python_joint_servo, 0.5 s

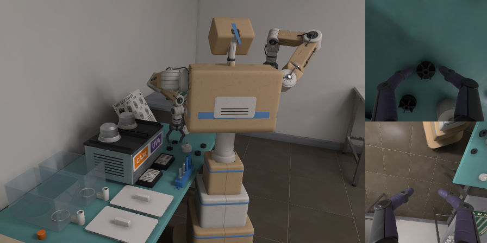R joints 146 44 -120 115 -84 34 80, 350 -330 422, 9 -2 -100, 30 95 1, 52, tips 0 -35 146, 0 34 146. L joints 78 18 -125 76 -47 -12 -115, 428 223 16, 16 2 -99, 8 -100 -1, 56, tips 0 36 146, 0 -36 146. Torso joints 534. Base. Camera -1353 368 868, 92 -10 -37, -10 -100 3
right.servo_j([2.554, 0.764, -2.099, 2.003, -1.463, 0.589, 1.400])
right.gripper.move(0.052)
right.move_thumb(0.000, -0.035, 0.146)
right.move_index(0.000, 0.034, 0.146)
left.servo_j([1.361, 0.306, -2.175, 1.324, -0.814, -0.210, -2.007])
left.gripper.move(0.056)
left.move_thumb(0.000, 0.036, 0.146)
left.move_index(0.000, -0.036, 0.146)
torso.move(0.534)
base.move(0.000, 0.000, 0.000)

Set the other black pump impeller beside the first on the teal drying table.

left.servo_j([1.365, 0.305, -2.173, 1.327, -0.819, -0.209, -2.004])
left.gripper.move(0.040)
left.move_thumb(0.000, 0.031, 0.145)
left.move_index(0.000, -0.026, 0.145)
